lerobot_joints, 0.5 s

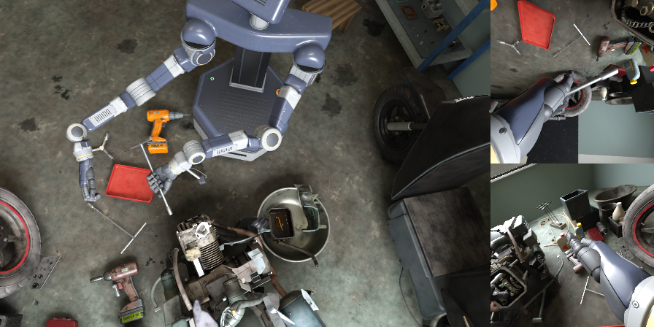R joints 53 62 -32 38 85 -69 -3, 643 -446 426, 25 78 -58, 95 -32 -2, 0, tips 65 96 80, 23 80 105, 5 84 111, -13 78 105, -32 69 91. L joints -23 68 -52 46 -145 39 44, 647 -282 475, 85 -52 6, 18 39 90, 0, tips 54 -100 78, 23 -47 56, 5 -45 53, -12 -42 47, -30 -43 46. Torso joints 23. Base. Camera 930 -4 1641, -38 4 -92, -16 98 11
{"right_j1.pos": 52.9, "right_j2.pos": 62.5, "right_j3.pos": -32.1, "right_j4.pos": 38.4, "right_j5.pos": 85.2, "right_j6.pos": -69.3, "right_j7.pos": -2.9, "right_grip.pos": 0, "right_thumb_x.pos": 64.6, "right_thumb_y.pos": 95.9, "right_thumb_z.pos": 79.6, "right_index_x.pos": 23.2, "right_index_y.pos": 80.2, "right_index_z.pos": 104.6, "right_middle_x.pos": 4.7, "right_middle_y.pos": 84.2, "right_middle_z.pos": 110.8, "right_ring_x.pos": -13.3, "right_ring_y.pos": 78.1, "right_ring_z.pos": 105.5, "right_little_x.pos": -31.9, "right_little_y.pos": 68.8, "right_little_z.pos": 90.9, "left_j1.pos": -23.0, "left_j2.pos": 67.7, "left_j3.pos": -52.3, "left_j4.pos": 45.7, "left_j5.pos": -145.4, "left_j6.pos": 38.6, "left_j7.pos": 44.4, "left_grip.pos": 0, "left_thumb_x.pos": 54.5, "left_thumb_y.pos": -100.0, "left_thumb_z.pos": 78.0, "left_index_x.pos": 22.5, "left_index_y.pos": -46.7, "left_index_z.pos": 56.0, "left_middle_x.pos": 4.9, "left_middle_y.pos": -44.9, "left_middle_z.pos": 52.9, "left_ring_x.pos": -12.4, "left_ring_y.pos": -42.5, "left_ring_z.pos": 46.9, "left_little_x.pos": -29.5, "left_little_y.pos": -42.8, "left_little_z.pos": 45.6, "t1.pos": 23.1, "forward.pos": 0.0, "left.pos": 0.0, "turn_left.pos": 0.0}

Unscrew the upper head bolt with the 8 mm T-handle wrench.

{"right_j1.pos": 52.9, "right_j2.pos": 62.5, "right_j3.pos": -32.1, "right_j4.pos": 38.4, "right_j5.pos": 85.2, "right_j6.pos": -69.3, "right_j7.pos": -2.9, "right_grip.pos": 0, "right_thumb_x.pos": 64.4, "right_thumb_y.pos": 96.2, "right_thumb_z.pos": 79.0, "right_index_x.pos": 23.6, "right_index_y.pos": 80.6, "right_index_z.pos": 105.4, "right_middle_x.pos": 4.6, "right_middle_y.pos": 84.0, "right_middle_z.pos": 110.8, "right_ring_x.pos": -13.2, "right_ring_y.pos": 78.2, "right_ring_z.pos": 105.4, "right_little_x.pos": -32.0, "right_little_y.pos": 68.8, "right_little_z.pos": 90.8, "left_j1.pos": -20.3, "left_j2.pos": 66.8, "left_j3.pos": -50.8, "left_j4.pos": 38.0, "left_j5.pos": -133.9, "left_j6.pos": 29.2, "left_j7.pos": 30.3, "left_grip.pos": 0, "left_thumb_x.pos": 54.3, "left_thumb_y.pos": -99.8, "left_thumb_z.pos": 78.3, "left_index_x.pos": 22.7, "left_index_y.pos": -49.1, "left_index_z.pos": 54.9, "left_middle_x.pos": 4.9, "left_middle_y.pos": -47.8, "left_middle_z.pos": 51.7, "left_ring_x.pos": -12.6, "left_ring_y.pos": -45.0, "left_ring_z.pos": 46.1, "left_little_x.pos": -29.7, "left_little_y.pos": -44.0, "left_little_z.pos": 44.6, "t1.pos": 23.2, "forward.pos": 0.0, "left.pos": 0.0, "turn_left.pos": 0.0}
